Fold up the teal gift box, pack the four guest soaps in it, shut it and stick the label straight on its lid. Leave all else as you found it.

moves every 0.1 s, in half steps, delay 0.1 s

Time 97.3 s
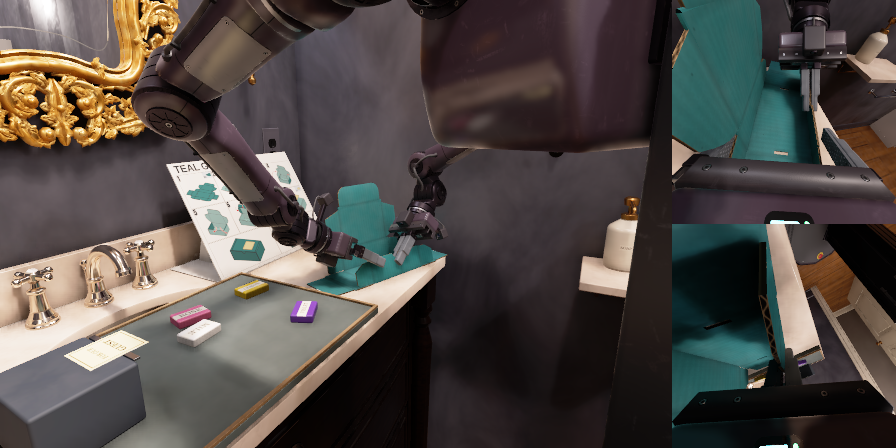C514 R534580471451562439561475425003e598494457 L517580472570552548562487423110e454491381

R505498492513502511500e555512493 L503522494515500511500
R503498494511502509500 L501518494511500507500
R500498496507502507500 L501514494510500499500
R500498496506502505500 L500508496506500497500
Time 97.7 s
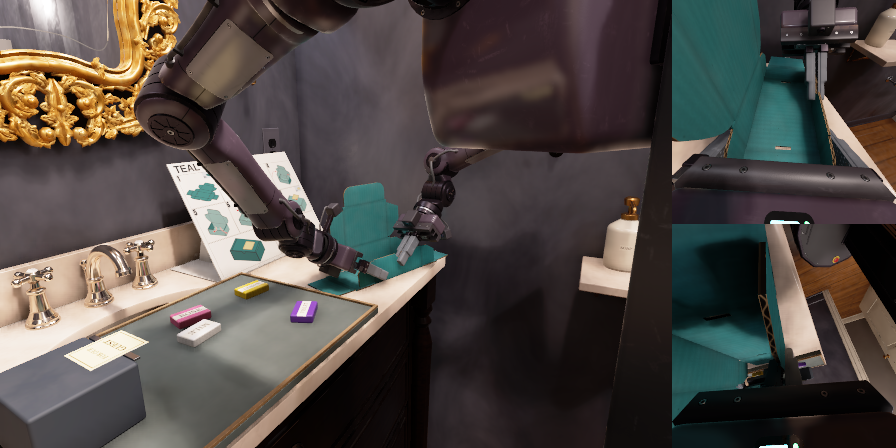C514 R535580470446564445563488423003e614497457 L518584471567552553563500422110e455493380

hold
hold
R500498498502502502540 L502498498500500500490
R500498498506502505540
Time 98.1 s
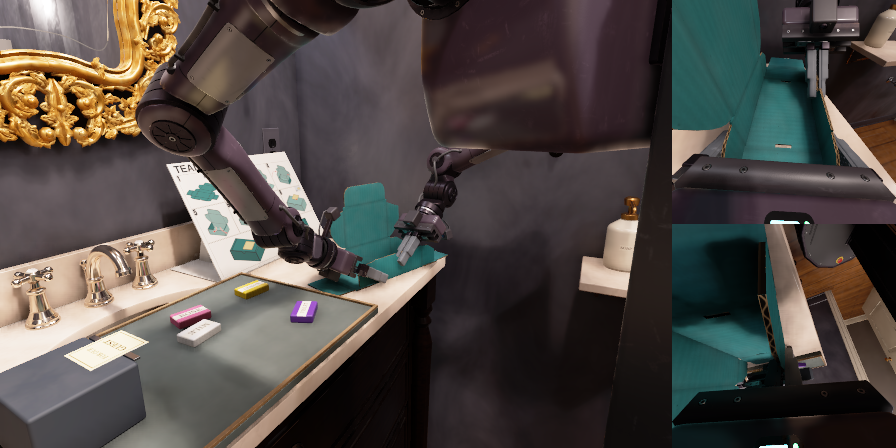C514 R535580469445564447563490423003e617497456 L518585471567550554563500422110e455495379

R500500496507502507540
R500498496507502507540
R500498496506502505540
R504496498504500504540
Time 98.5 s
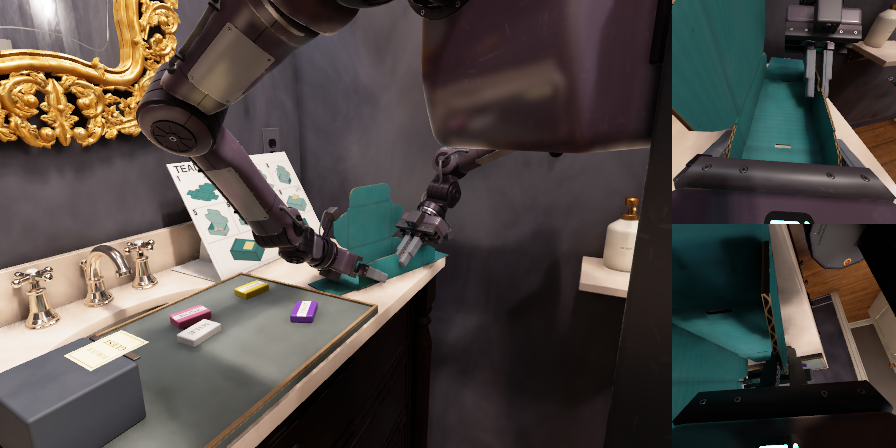C514 R536580469442564450563497422018e621498455 L518585471567550554563500422105e455495379

R517478512502500502540
R536458525500500500540 L498494498
R550434543500502502540 L498476498
R557418553498506504540 L498454498
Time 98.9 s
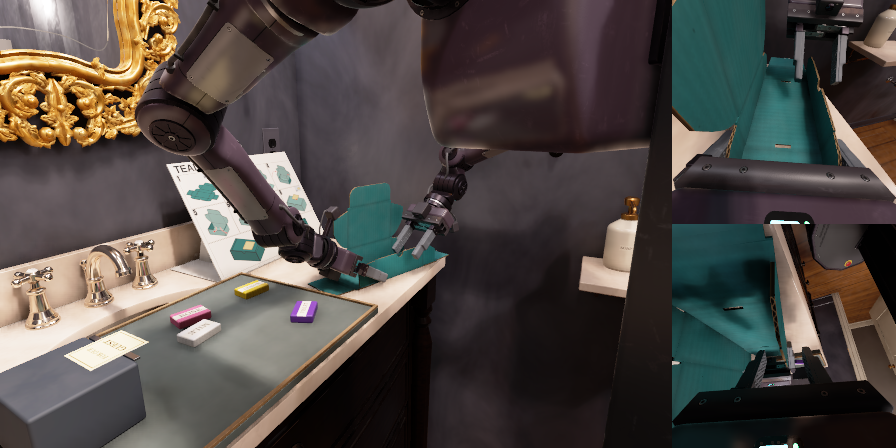C514 R541574474441564451563498422058e625495455 L518584471567550554563500422105e455495379

R549418559495514508540 L491432493500502500500
R531434555495520512530 L475420490500506500500
R506458541493528513500 L447430481500510498500
R488482527493532515500 L426452473500514498500
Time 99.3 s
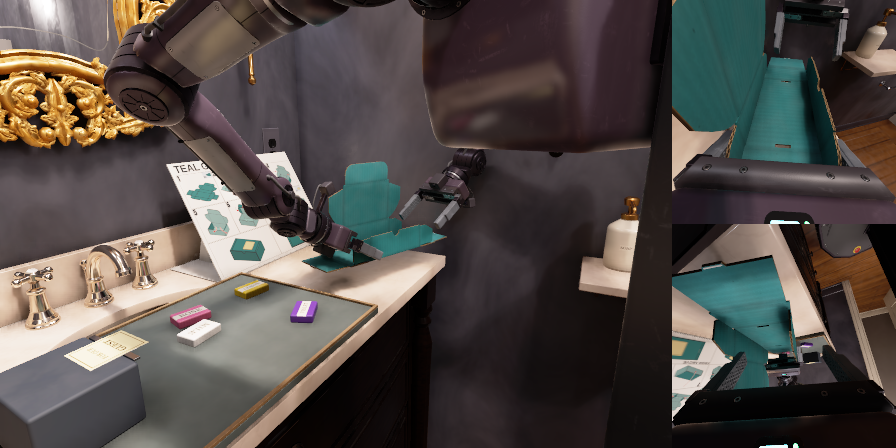C514 R550558487431558457553500415110e633488456 L514569470569550553561500420105e449486376

R488500519495530514500 L430474474502514498500
R493510515497524510500 L447488481502512500500
R476516496499514506500 L473496490500506500500
R458518478500504502500
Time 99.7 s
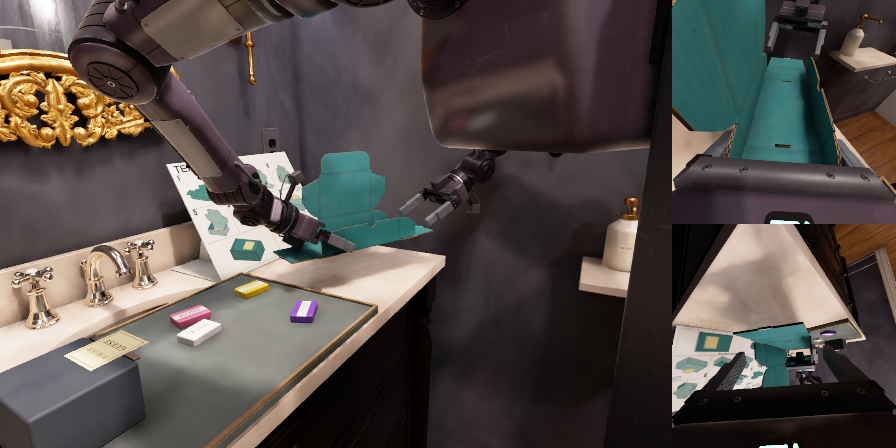C514 R547559492419550470535500406110e640493451 L500565465573550546553501415105e444479371

R461512482 L500500498
R476504498
R483502507500496500500
R484500505500492500500
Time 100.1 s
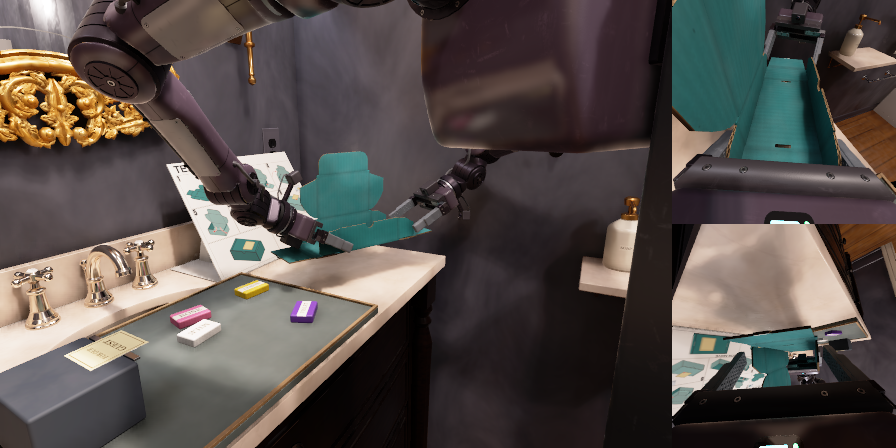C514 R540562490419550470534500406110e637497450 L500565465574550546553500415105e444479371

R478500494500484500500
R475500484500476500500
R480502480502476500500
R492504481502482500500
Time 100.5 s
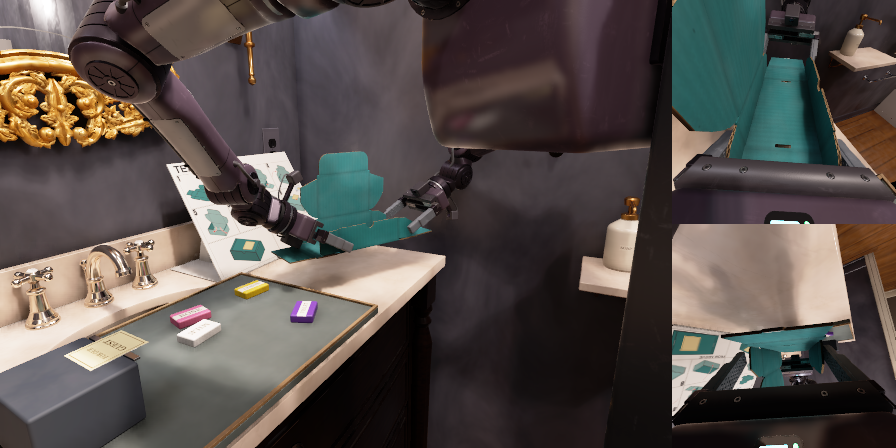C514 R535562488424550458549500413110e623493457 L500565465573550546553500415105e444479371

R499504486500490500500
hold
hold
hold
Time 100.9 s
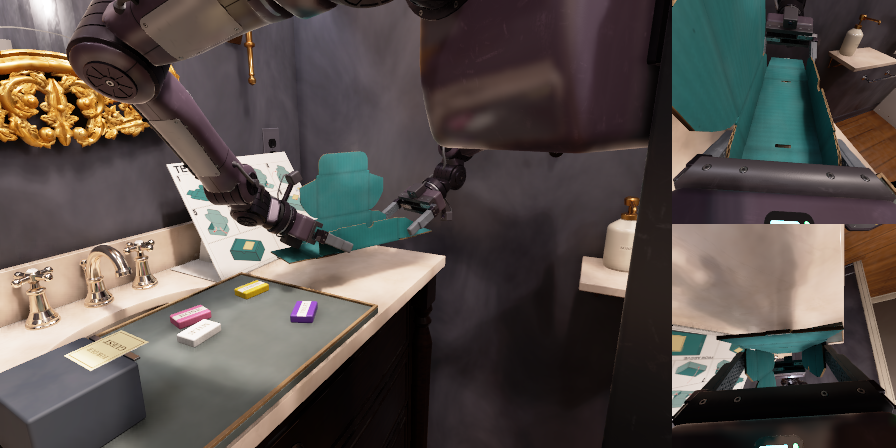C514 R535563487426550454553500415110e619492458 L500565465574550546553500415105e444479371

hold
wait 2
R501498494
hold
hold
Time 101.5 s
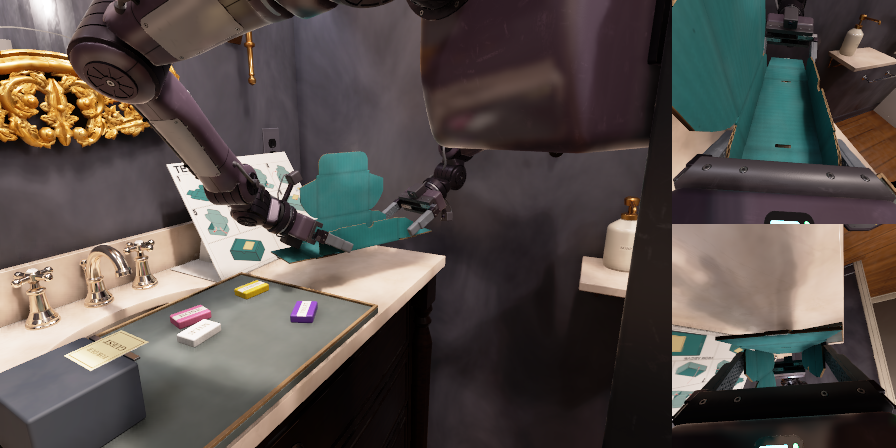C514 R535563487426550454553500415110e619492458 L500565465574550546553500415105e444479371

hold
R501498494500500500460
R501498494500500500460
R501498494500500500460
R500496496500500500460
R500496496500500500490
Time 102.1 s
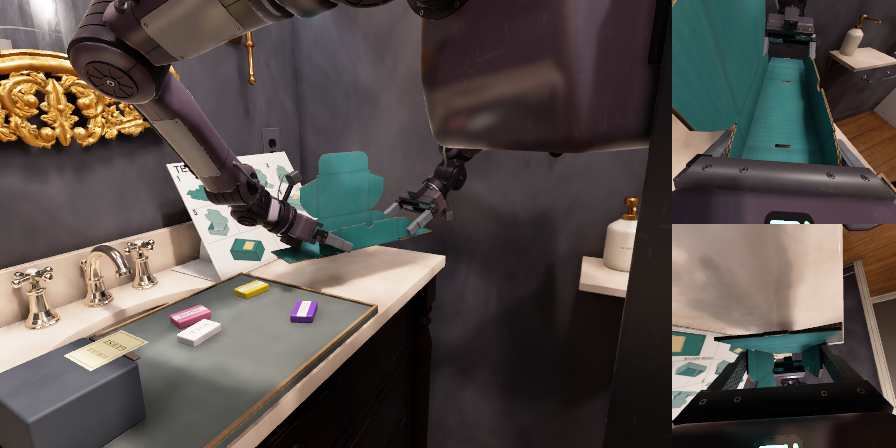C514 R535563487426550454553500415093e619493458 L500565465574550546553500415105e444479371

R502498496500500500490
R501498494500500500490
R501498494500500500490
R499498494500500500490
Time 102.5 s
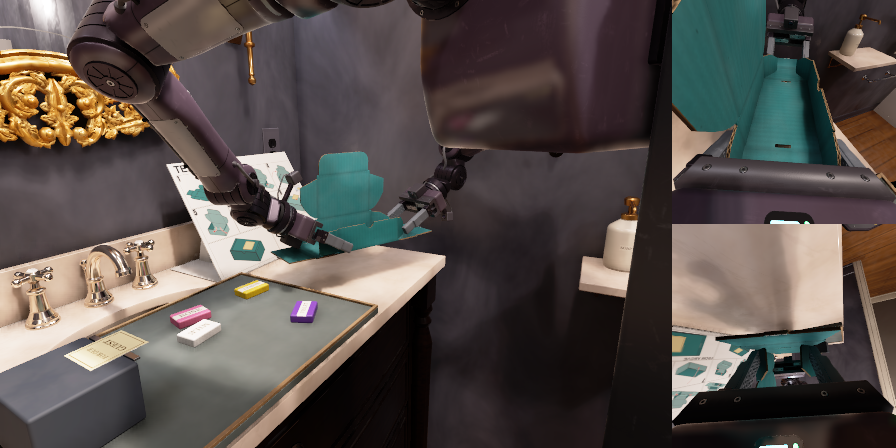C514 R535563487426550454553500415080e619492458 L500565465573550546553500415105e444479371

R500498496500500500463
hold
hold
hold
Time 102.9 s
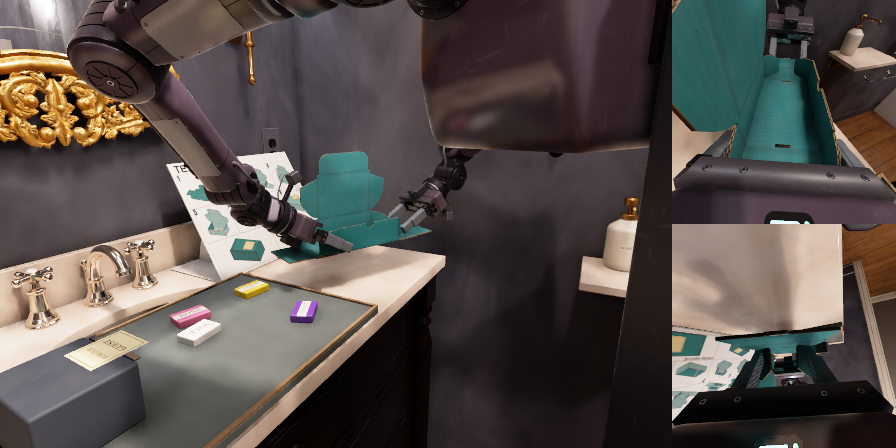C514 R535563487426550454553500415066e619492458 L500565465573550546553500415105e444479371

hold
hold
hold
hold
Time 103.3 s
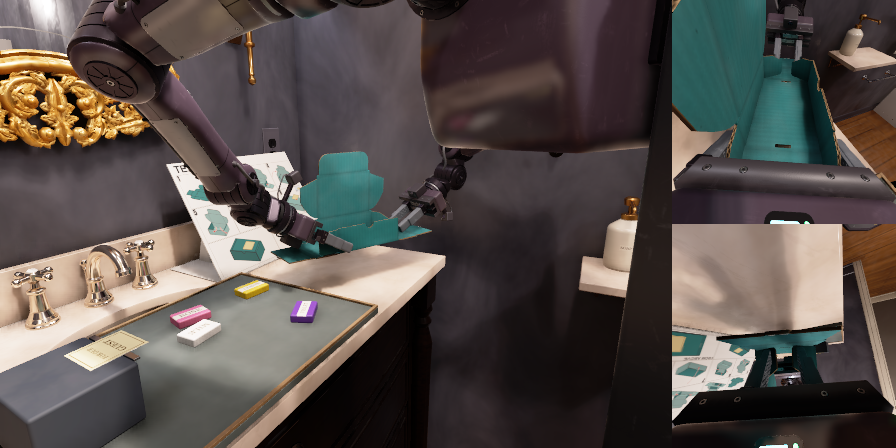C514 R535563487426550454553500415036e619492458 L500565465574550546553500415105e444479371

hold
R495496491
R487496487502498498500
R480496482
R474494480
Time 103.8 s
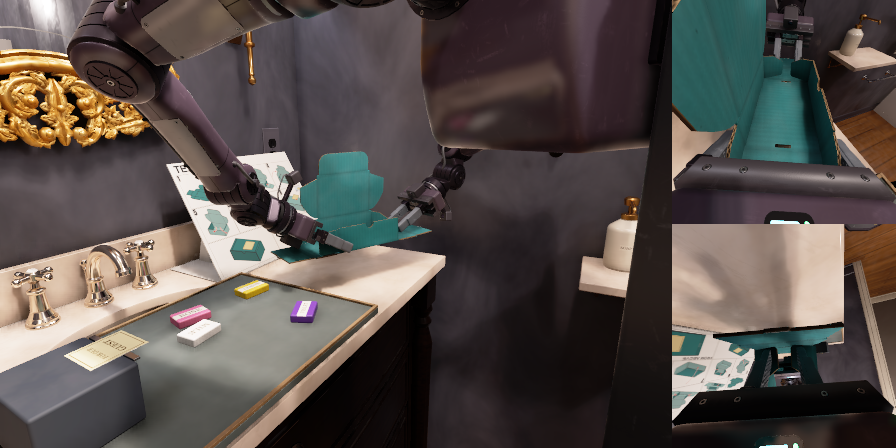C514 R534563487427550454553500415036e619492458 L500565465573550546553500415105e444479371

R470494475
R470494477
R472496477
R472496477
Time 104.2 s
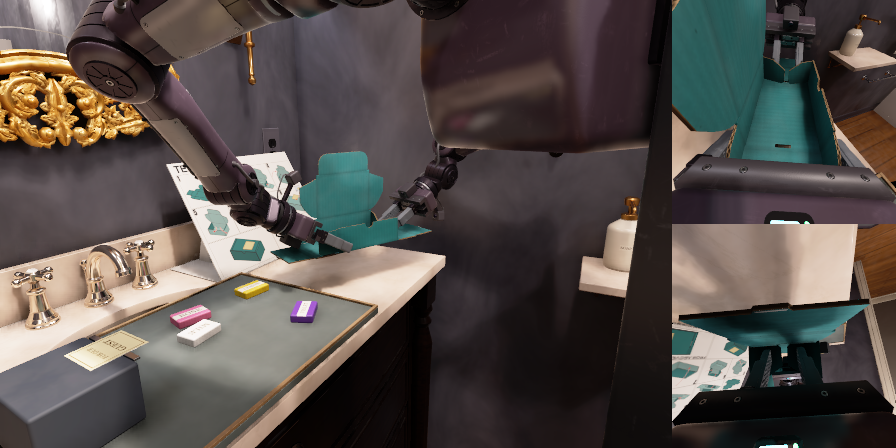C514 R528562483427551454554500416036e619494457 L500565465574550546553500415105e443479371

R478496482
hold
L502498498
R500498496
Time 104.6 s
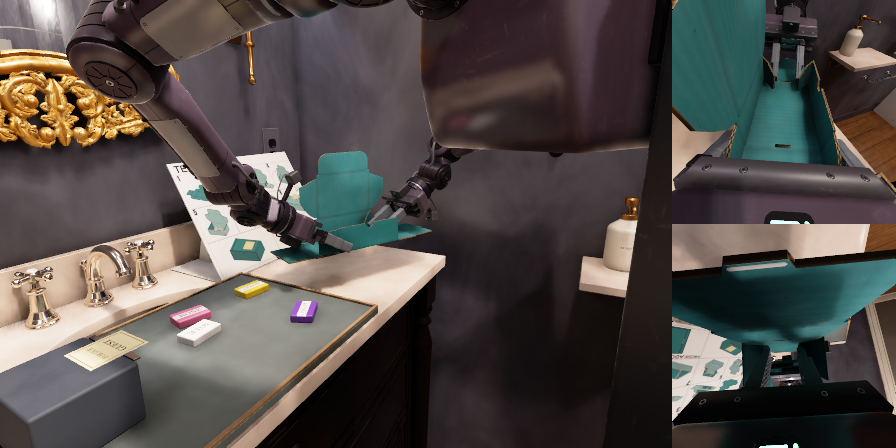C514 R523562480427551454554500416036e619496457 L500565465574550546553500415105e444479371

hold
R516496505500500500514
R542492522
R567488538494506497500
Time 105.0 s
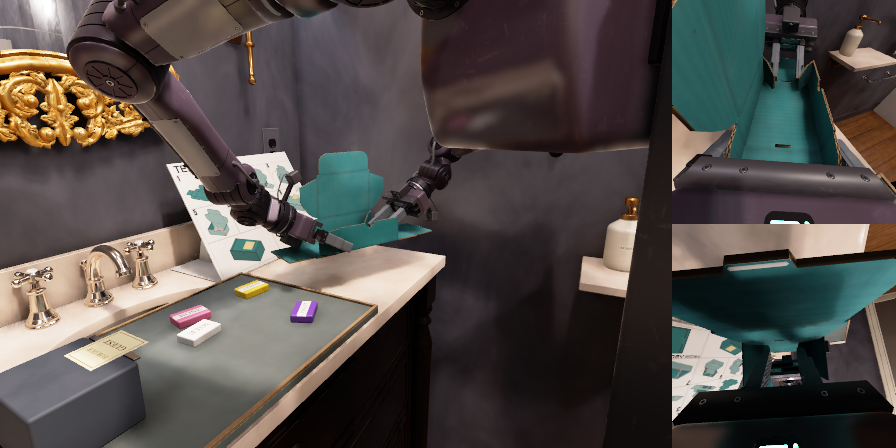C514 R526562481427551454554500416036e619494457 L500565465574550546553500415105e444479371

R580486547482518494500
R576488543467536491500
R559490533451554488500
R544496522441562483500
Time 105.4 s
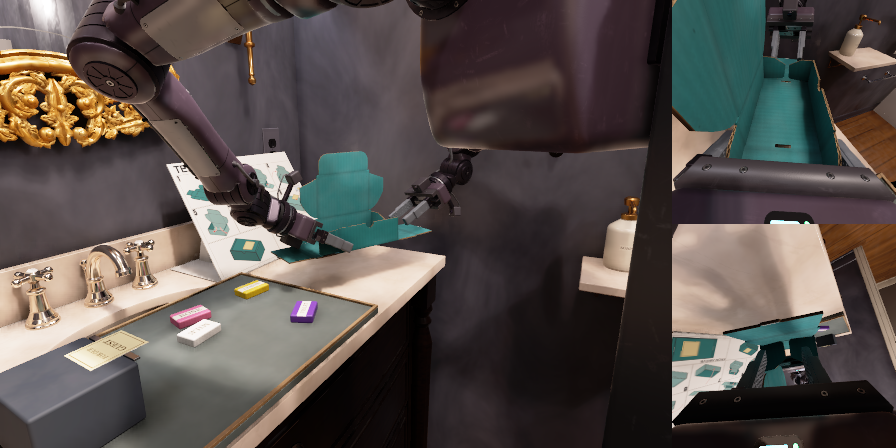C514 R540559491423548458541486410050e624493457 L500565465574550546553500415105e444479371

R534496519437566482500
R529496517437566482500
R528500519437568482500
R528502519439568483500
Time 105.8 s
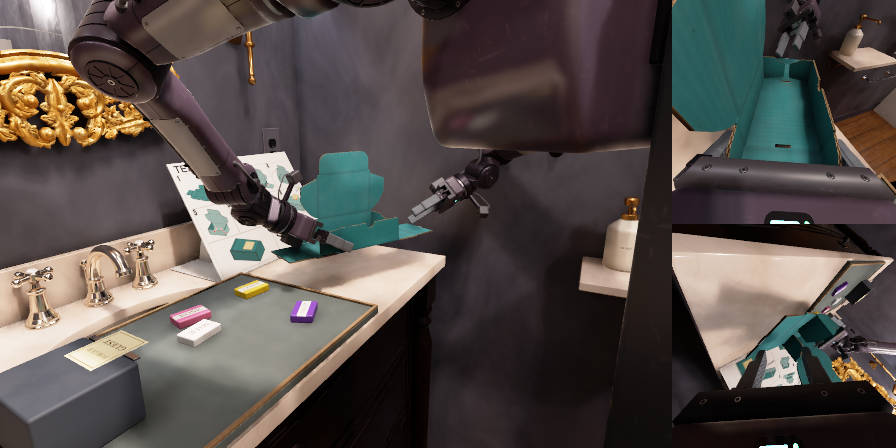C514 R549559497413545481485438423050e642504443 L500565465573550546553500415105e444479371

R530508519439568483500
R523520512451554488500
R508534503472528494500
R485536491490510499500
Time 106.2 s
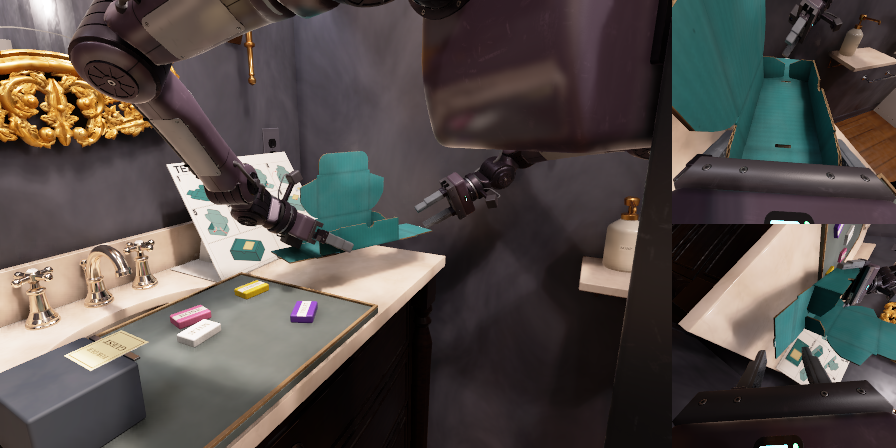C514 R555563500414551500452419466050e647509435 L500565465573550546553500415105e444479371

R464528477
R451520465500500500500
R451512463
R457506466
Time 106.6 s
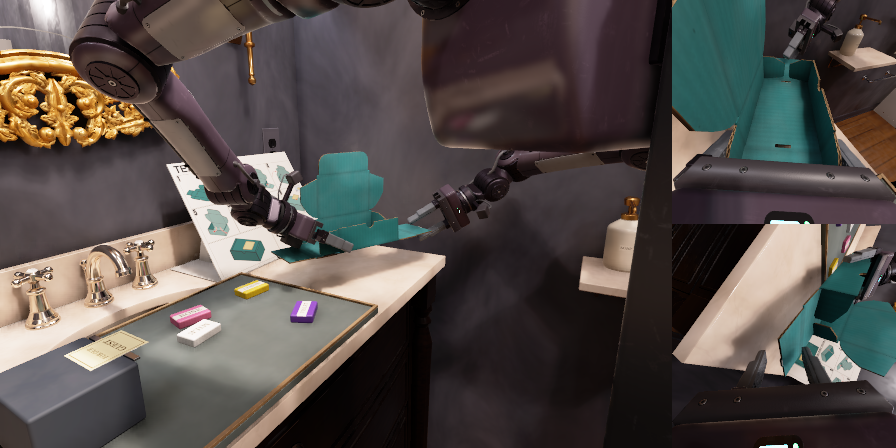C514 R548569497414551501451418469050e645512433 L500565465574550546553500415105e444479371

R462500473e488508501
R472492481509500485500
R485476489526500458500
R491470493540500437500 L502498500
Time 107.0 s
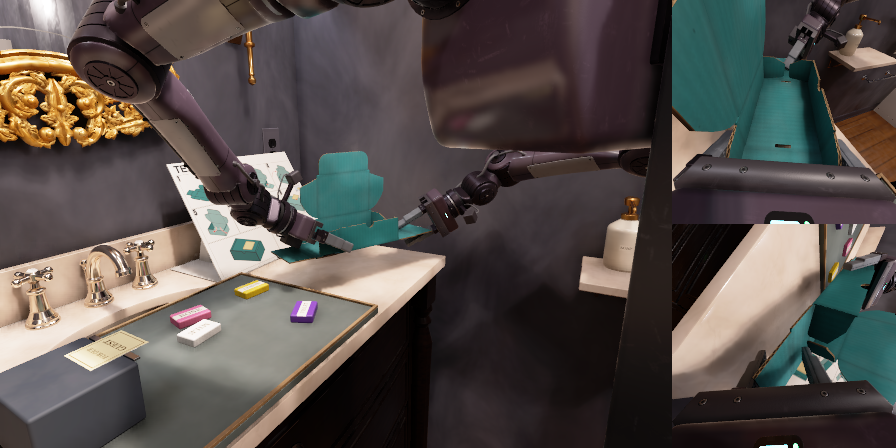C514 R540570491417555502447422467050e644514432 L500565465573550546553500415105e444479371

R496480496547500426500 L506498503
R498490500545500428500 L507502507
R498500504540500437500 L511506515500502502500
R495506506530500453500 L514512519
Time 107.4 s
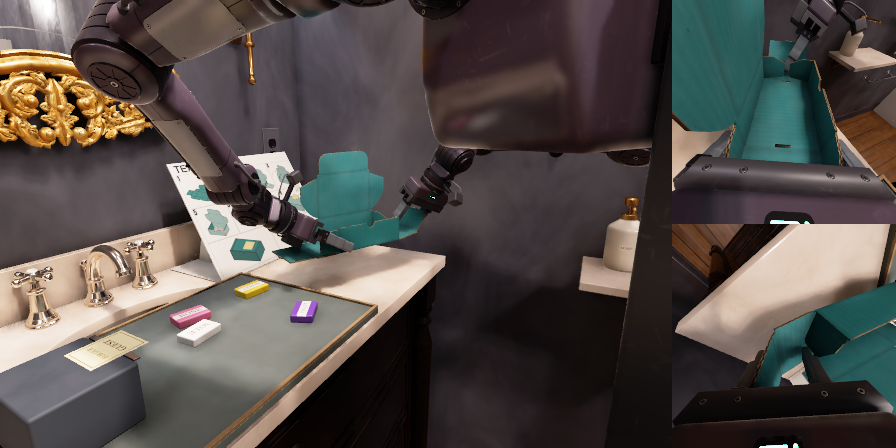C514 R539565491453584525419470449050e640510440 L501565466574550546553500415105e444480372

R494508503519500470500 L522518522
R496514504514500477500 L520534518
R490524497516500473500 L513546511
R483528490514500477500 L509552507
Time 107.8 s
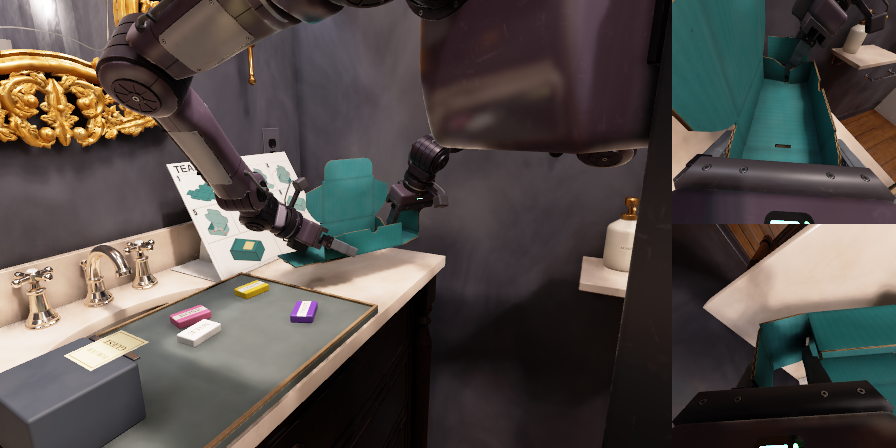C514 R538568493476588541415502447050e629511444 L503571470574550545552500415105e448484377

R475526484 L506554503500500500500
R476516482498498502500 L504546500
R478500482491498515500 L504530498
R483492484488500517500 L504518498
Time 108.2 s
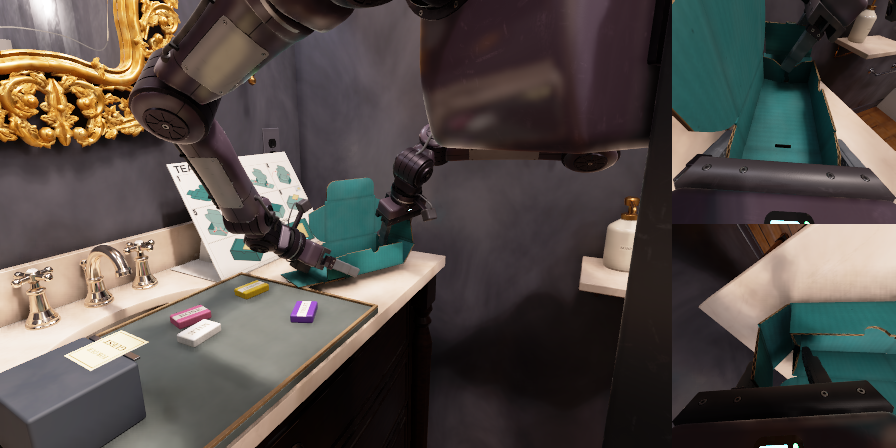C514 R533573491483588545416511447050e623513444 L504583471574550545552500415105e455493381

hold
hold
R500498498
hold
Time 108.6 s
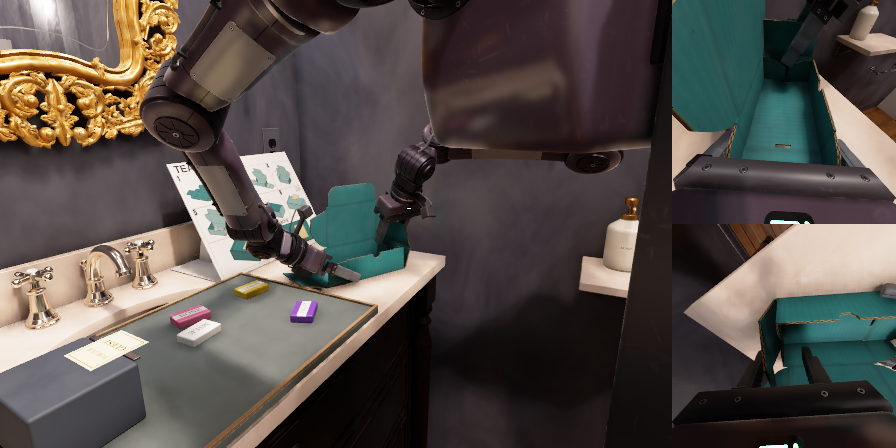C514 R532572490478588541415504447050e624513443 L504585472574550545552500415105e456494381

L500498498500500500509
hold
R498486496497500508500 L500498498
R493466493490500519500e512492503
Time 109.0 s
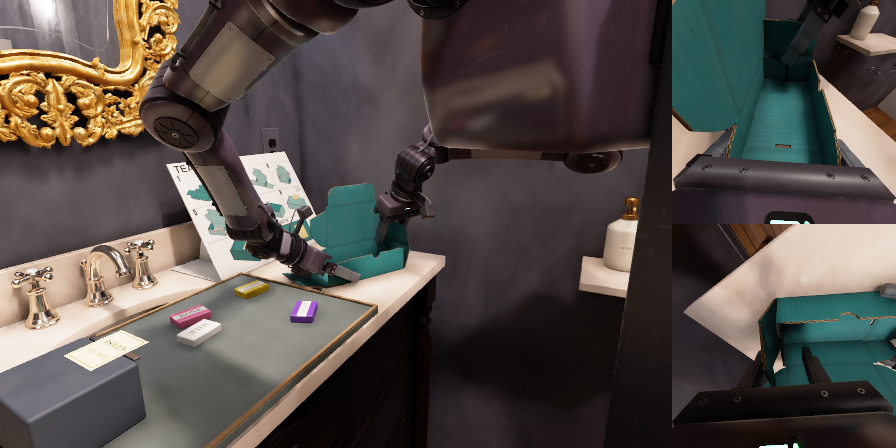C514 R532572489478588541415503447050e624513443 L504585472574550545552500415105e456494381

R483456486484500527500
R472462479481500528500
R466482475481500528500
R464502477484500527500
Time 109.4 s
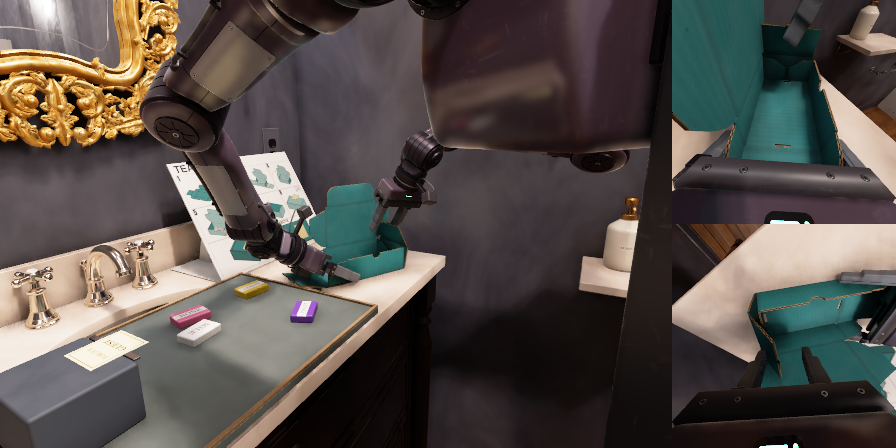C514 R527564487461587531417480448050e627513443 L504585472574551545552500415106e456494381

R468524479488498519500
R476540482495500510500
R483550486502500498500
R491554491507500489500
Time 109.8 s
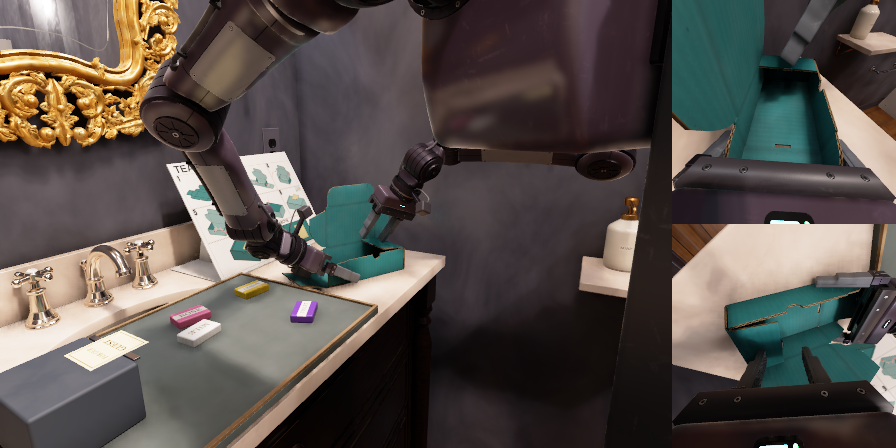C514 R520571483452584525419469450050e627517439 L504585472574551545552500415106e456494381

R497544494507500487500
R502526496505500492500
hold
hold
